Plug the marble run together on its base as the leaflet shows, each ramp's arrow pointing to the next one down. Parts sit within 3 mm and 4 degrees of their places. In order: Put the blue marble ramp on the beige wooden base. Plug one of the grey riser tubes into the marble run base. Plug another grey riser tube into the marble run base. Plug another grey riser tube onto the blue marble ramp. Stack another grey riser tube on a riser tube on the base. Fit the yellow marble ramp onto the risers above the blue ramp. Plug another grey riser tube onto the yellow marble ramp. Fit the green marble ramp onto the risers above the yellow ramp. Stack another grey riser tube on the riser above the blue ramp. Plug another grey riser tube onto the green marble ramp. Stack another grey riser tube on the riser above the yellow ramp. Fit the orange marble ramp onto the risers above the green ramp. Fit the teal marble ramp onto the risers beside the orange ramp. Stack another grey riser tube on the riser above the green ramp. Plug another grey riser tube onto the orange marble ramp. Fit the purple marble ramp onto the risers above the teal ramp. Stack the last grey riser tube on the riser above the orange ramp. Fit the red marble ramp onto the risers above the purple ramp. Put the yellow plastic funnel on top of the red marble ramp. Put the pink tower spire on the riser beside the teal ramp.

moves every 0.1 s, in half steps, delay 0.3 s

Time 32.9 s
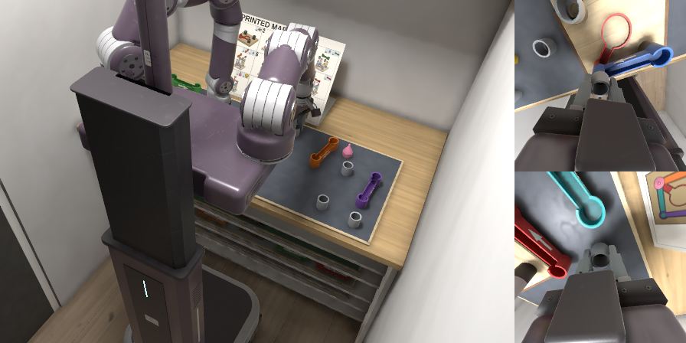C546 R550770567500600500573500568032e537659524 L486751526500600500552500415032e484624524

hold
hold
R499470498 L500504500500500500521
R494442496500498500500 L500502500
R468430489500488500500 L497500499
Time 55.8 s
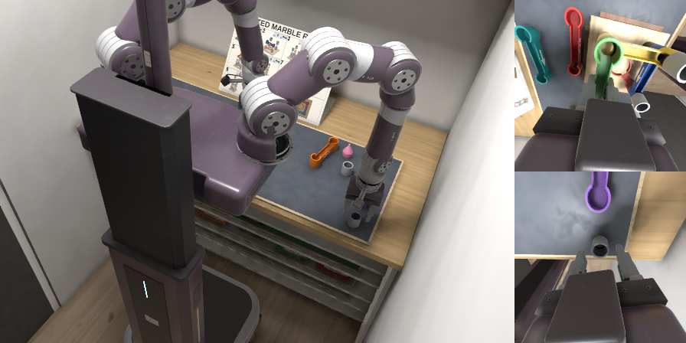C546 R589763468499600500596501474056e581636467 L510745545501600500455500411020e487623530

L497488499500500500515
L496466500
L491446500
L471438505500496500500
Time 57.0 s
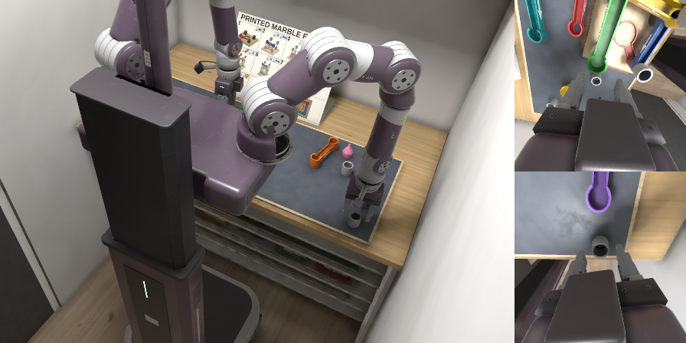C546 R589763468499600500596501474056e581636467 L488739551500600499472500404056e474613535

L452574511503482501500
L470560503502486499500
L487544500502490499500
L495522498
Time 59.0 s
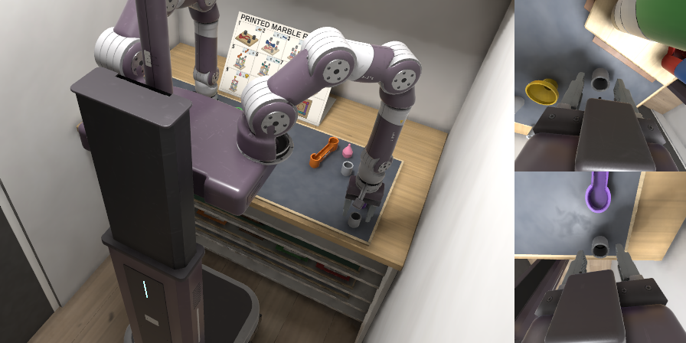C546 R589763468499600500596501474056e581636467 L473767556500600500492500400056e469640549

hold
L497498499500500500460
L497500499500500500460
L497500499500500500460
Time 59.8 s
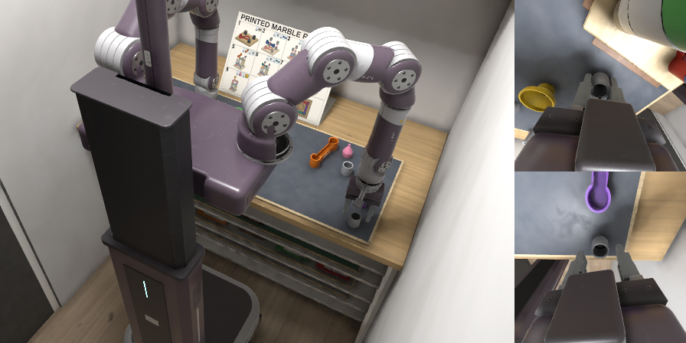C546 R589763468499600500596501474056e581636467 L473771556500600500492500400032e469644550

L498498501500500500500
hold
L497500499
hold
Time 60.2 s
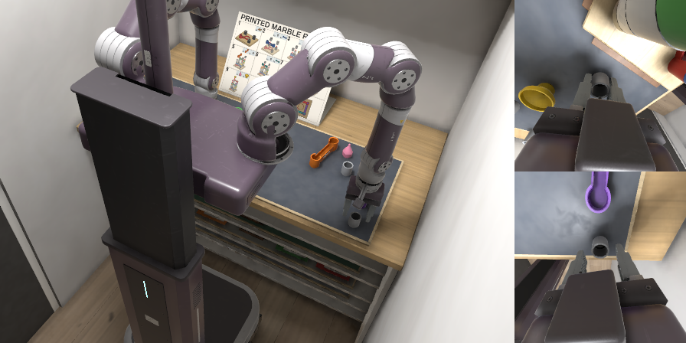C546 R589763468499600500596501474056e581636467 L473771556500600501492501400032e470644550

hold
hold
L499470498
L500442496e488446477
L505426479500502500500e487432455
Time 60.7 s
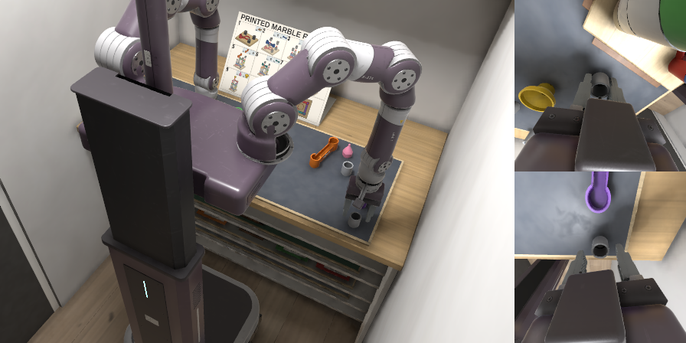C546 R589763468499600500596501474056e581636467 L473771556500600501492500400032e470644550

L513418458e498426443
L520420441498504501500
L524428432498506501500
L525432429498506501500
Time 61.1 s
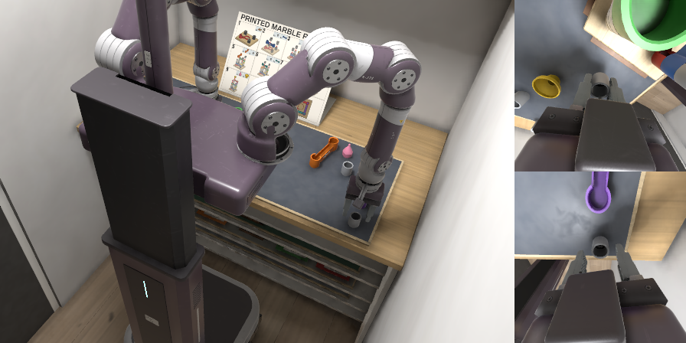C546 R589763468499600500596501474056e581636467 L474760554501600501492501400032e468634545

L524430432498506501500e504436427
L524432435498506501500
L521440438498504501500
L516454452498504501500
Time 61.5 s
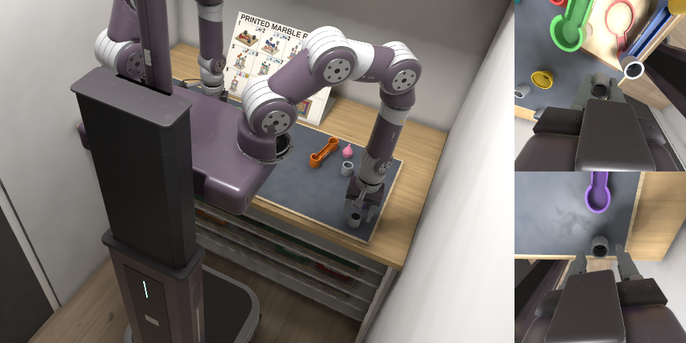C546 R589763468499600500596501474056e581636467 L480742538501600501488501401032e471618532

L511470468
L505484482
hold
hold
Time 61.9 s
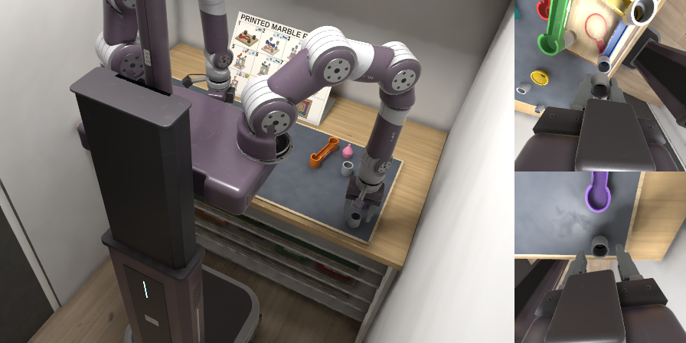C546 R589763468499600500596501474056e581636467 L485730527500600501484501401032e470606518

hold
L497498499
hold
hold
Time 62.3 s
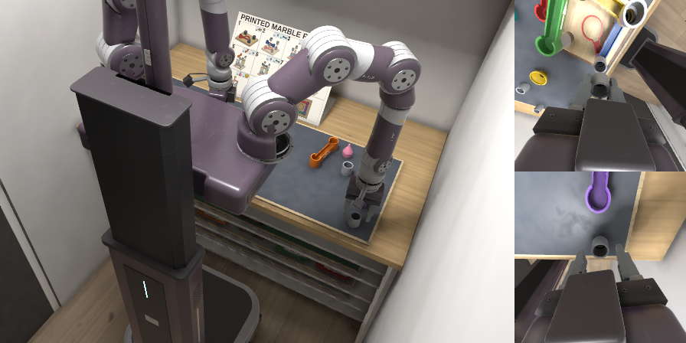C546 R589763468499600500596501474056e581636467 L486729526500600500484500401032e470604516

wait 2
R498508501 L497522499
R500518500 L500544500
R500524500 L503550501
R500524500 L500546500
R498518501 L497534499
R497510499499500498460 L495522498
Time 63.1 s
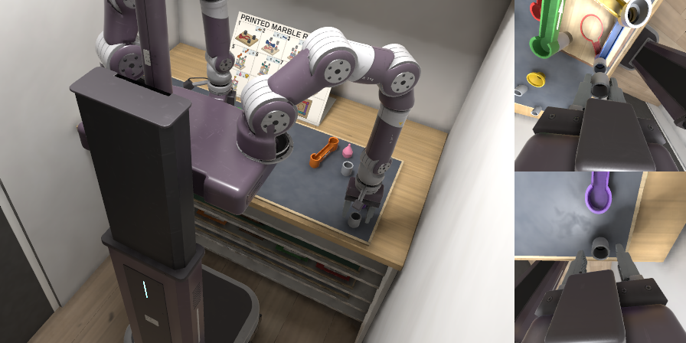C546 R589765468499600500596501474056e582639467 L485733526500600500484500401032e473609518

R497504499499500498460 L497514499
R497500499501500497460 L497512499
Le498508496
R497498499500500500460
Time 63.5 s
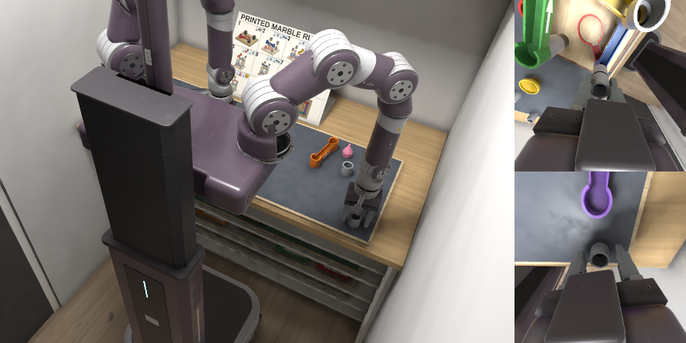C546 R589770469499600500596501474056e581643467 L486742526500600500484500401032e477616520

R498498501500500500490
R498498501500500500490
R497498499500502500490
hold
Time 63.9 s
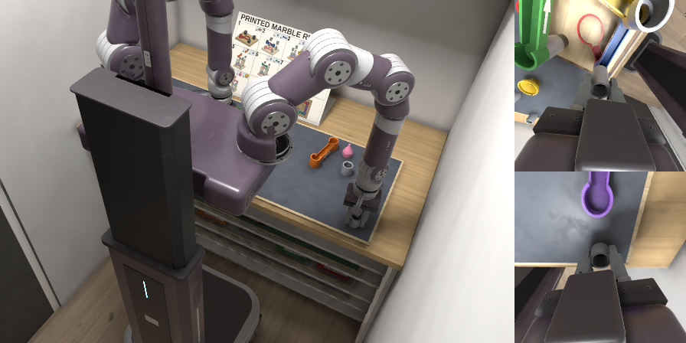C546 R589770468500600500596500474033e580644467 L486743526500600500484500401032e476617520

R498498501500500500500
R498498501
hold
hold
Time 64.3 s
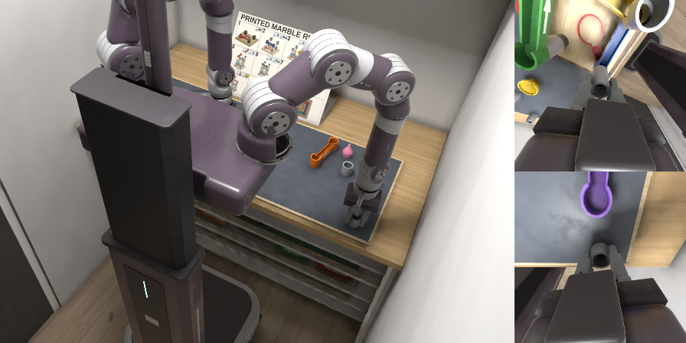C546 R589770469500600500596500473033e580644467 L486743526500600500484500401032e476617520

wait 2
R496496500
R494496501
hold
R498498501
hold
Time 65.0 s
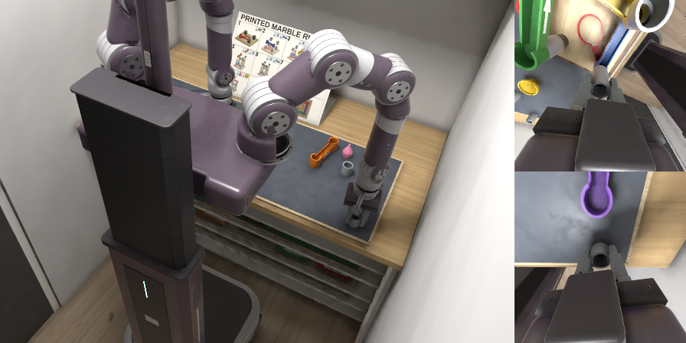C546 R589770469500600500596500473033e580643467 L486743526500600500484500401032e476617520

R498496501 L497504499500500500521
R497474499
R496446502 L497502499
R478434520 L497494499
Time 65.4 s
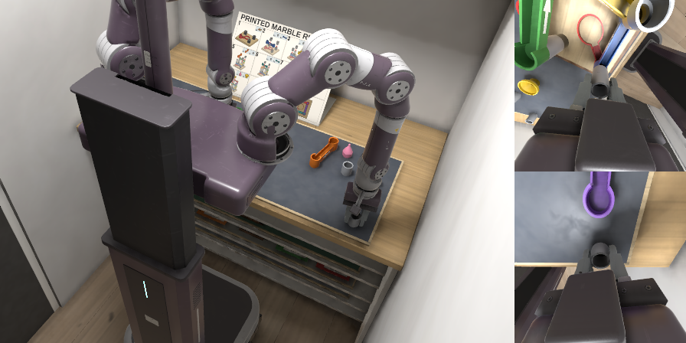C546 R589770469500600500596500473033e580643467 L486743526500600500484500401032e476617520

R457434539 L497490499502500499503
R441444556 L496468500
R431456563e446458558 L493446504500500500500
R428462567 L470456526500492500500
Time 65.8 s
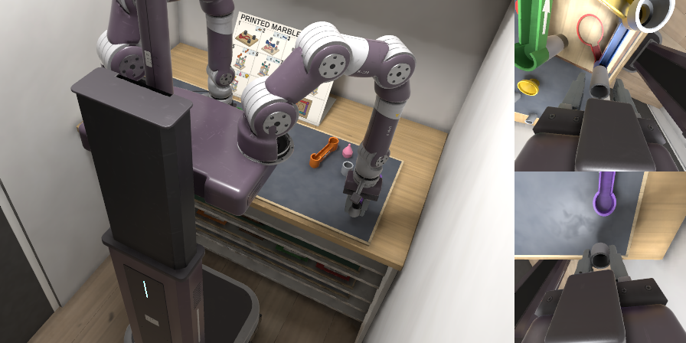C546 R586759472501600500596500473033e578634468 L486743526500600500484500401056e476617520

R427462565 L445482552500484500500e452484537
R428462567 L430506566498478501500
R430462566498498501500e448464561 L423524569498476501500e449522559
R434462569e432466547 L418530569500476500500e442530558
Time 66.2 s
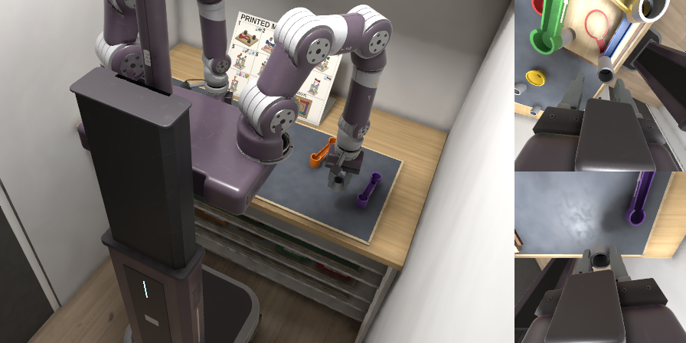C546 R572749487500600500596500473033e564623480 L482735530500600501488501401056e471610519

R434460570e418468529 L413530563502476499500
R434458569e420470519 L406530553503474501500e440528563
R431458568 L401532547503474501500e434528564
R432462569 L401532538500476500500
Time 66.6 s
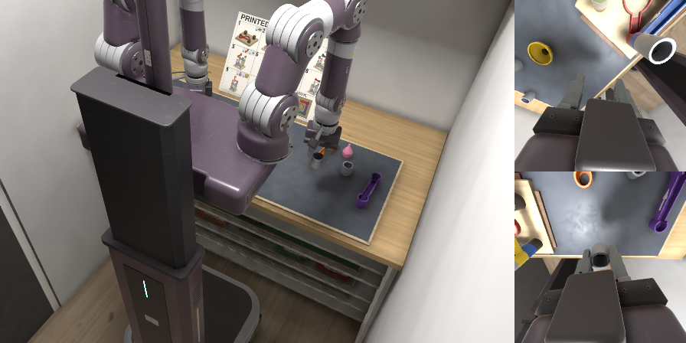C546 R558741502500600500596500474033e552615493 L465740545500600500506500400056e459614532

R433462571 L401530534500476500500
R432460569 L398528533500476500500
R431458568 L399528530503476501500
R434462566 L406534526503476501500
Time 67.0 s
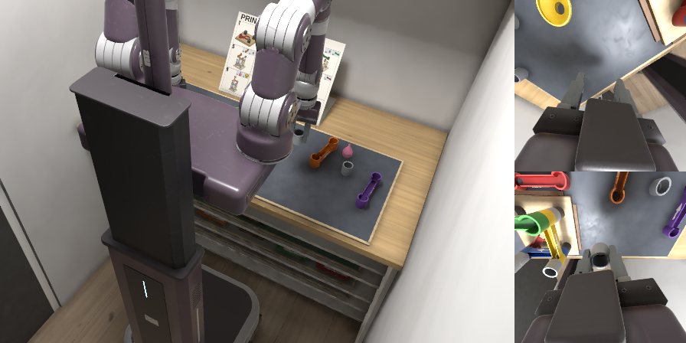C546 R543732517501600500597499474033e536609497 L443748554500600500525500403056e445620547

R441466561501500502500 L418542525501476502500
R454472547 L449544519501480502500
R470480530 L478538511501486502500
R487490515 L495520503
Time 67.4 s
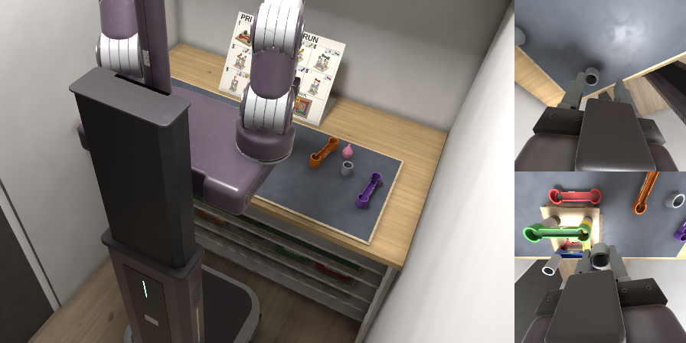C546 R529723532501600500597499474033e524605500 L422756559501600500542499409056e425628554

L500504500
hold
hold
hold
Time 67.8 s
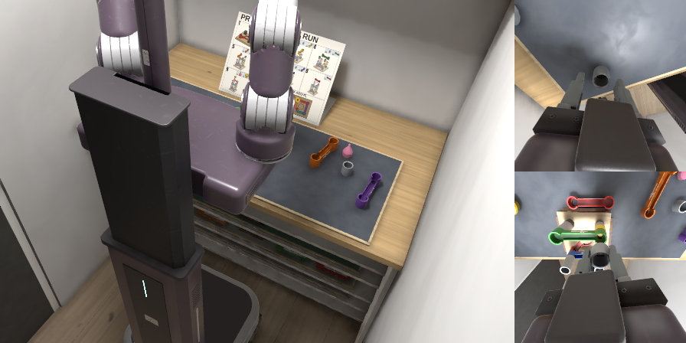C546 R523720539500600500597500474033e520604501 L418763562501600500549500413056e419636555

L499498498500498500500
L501498497
hold
hold
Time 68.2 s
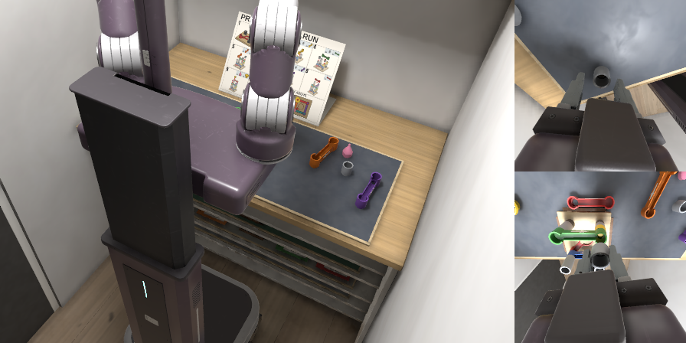C546 R523720539500600500597500474033e520604501 L417763562500600500549500413056e419637554

hold
hold
hold
R503500496 L504498498
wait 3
R500520496 L502508495
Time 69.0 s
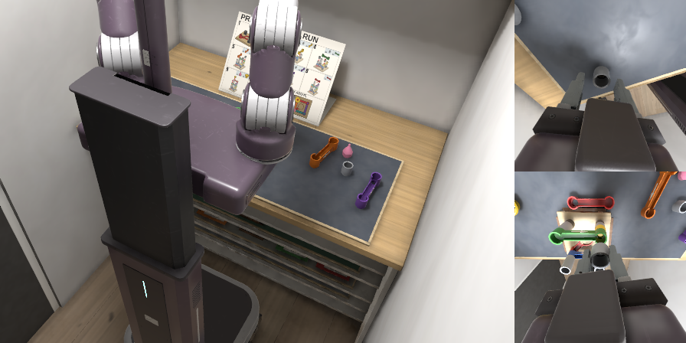C546 R523720539500600500597500474033e520604501 L418763562500600500550500413056e419637554

R501544493 L502516495
R502550495 L503520496
R501544497 L501522497
R500532496e502516513 L501518497e505522482
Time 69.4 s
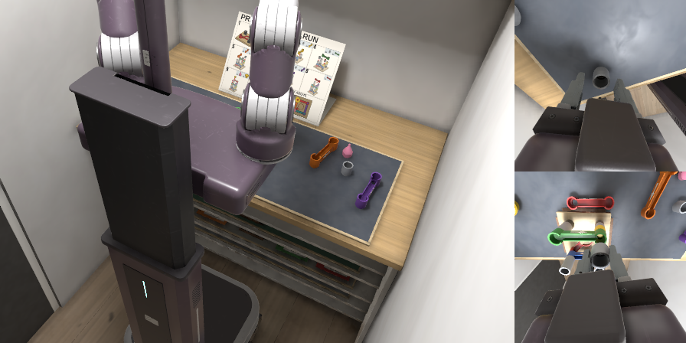C546 R523722538500600500597500474033e520605502 L418764561500600500550500413056e419637554

R500522496e501514515 L501510497501500502460
R500516496e502512513 L501504497501500502460
R501512497e502510508 L501500497502500499460
Re500506504 L501498497500500500490
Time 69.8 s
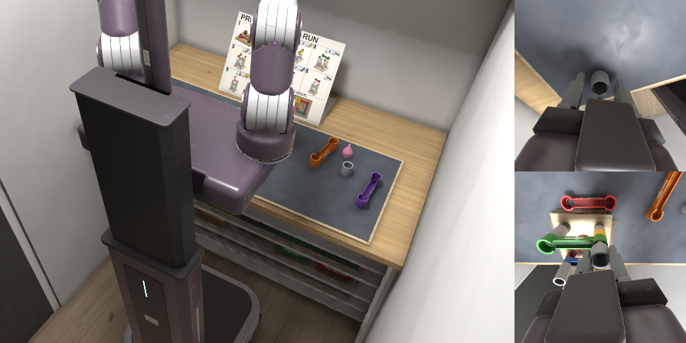C546 R523732538500600500597500474033e520612507 L418769561500600500550500413056e420643553

L500500500500500500490
L500498500500500500490
hold
hold
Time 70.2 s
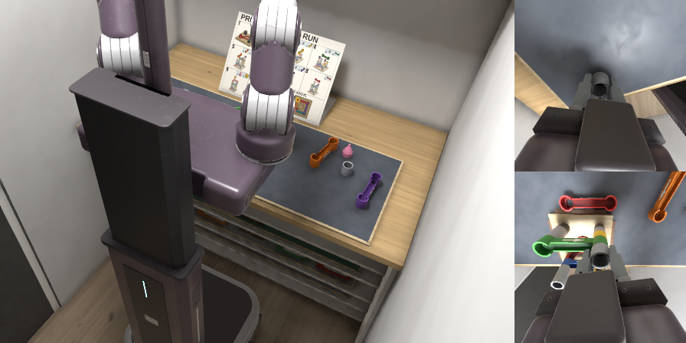C546 R523735538500600500597500474033e521614509 L418770561500600500550500413033e420644551

hold
R501502497500500500520 L502470499
L505440497
R501498497 L528428488500502500500
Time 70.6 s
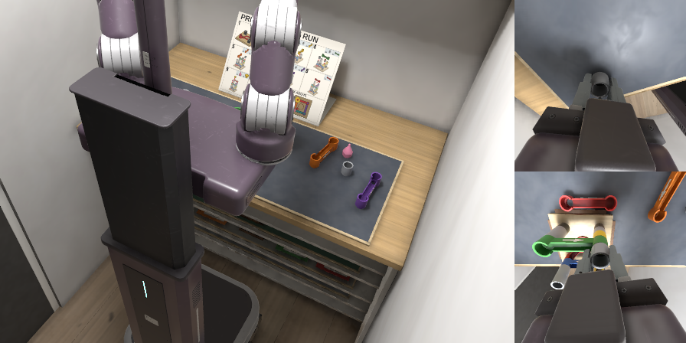C546 R523735538500600500597500474033e521614509 L418770561500600500550500413033e420643552

R500488496 L555426480
R502466495 L574432474500502500500
R507448496500502500500e499480485 L583442470e567442491
R535446498500506500500e516468470 L587446468499502498500e571446494
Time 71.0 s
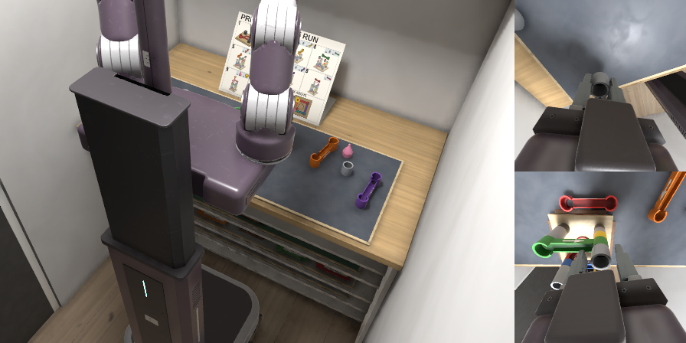C546 R523735538500600500597500474053e521614509 L421760561500600500549501413033e423633550

R565456497500512500500 L588448470
R589480494500516500500 L588448470498504501500
R598504494500516500495 L586446471
R598526494500518500500 L582444464
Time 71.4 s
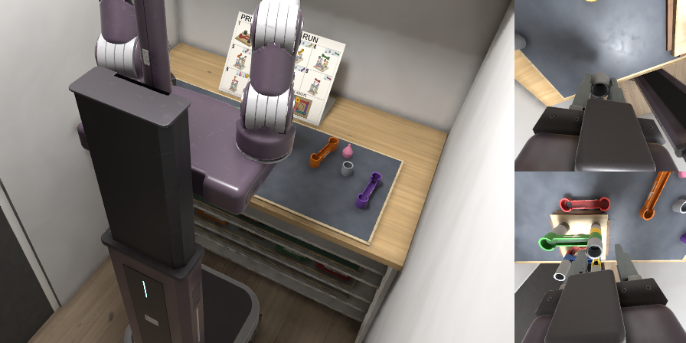C546 R529724538500600500596500471053e522607504 L440745555500600501548501412033e437620545

R590544493499518498500 L579444452500502500500
R584556494501518497500 L571446440499504498500
R578564495501518497500 L564450431
R576568496501518497500 L567456429497502499500
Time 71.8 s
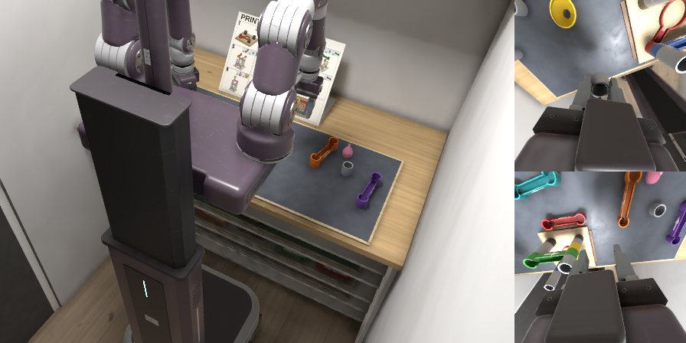C546 R547726537499600500592501460048e535609503 L456734550499600501547501412033e451609535

R575566494501518497500 L573466431
R573564495501516497500 L580478436497504499500
R565560497501514497500 L587490441
R541550497501512497500 L590496447496502497500
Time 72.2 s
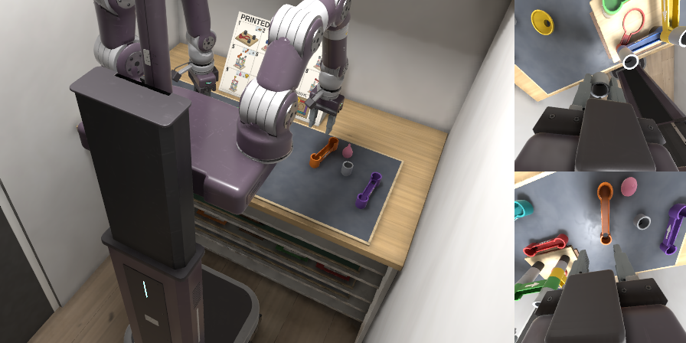C546 R567741536499600500584501446048e547622506 L474722534499600502545502411033e458599520

R520536499501508497500 L591498449496502497500
R505518497501504497500 L585498451
R499504498 L578498455498502496500
L558500464
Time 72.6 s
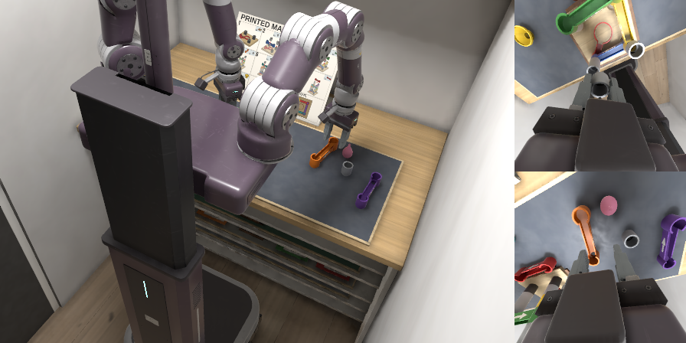C546 R579754535499600499579500438048e557635507 L494720523499600501543502410033e467599511

L539500476499502498500
L519498488
L504498496
hold
